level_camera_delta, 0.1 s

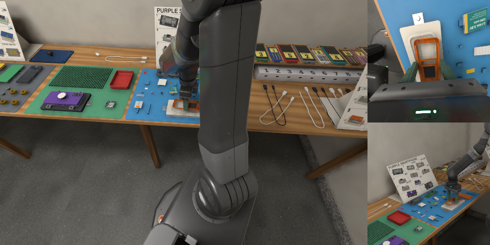R 14 555 509, 0 100 0, 16 0 99, 55. Base. Camera 597, 0 81 58, 100 0 0

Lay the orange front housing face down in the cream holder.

R496506496500491500497 B500500500
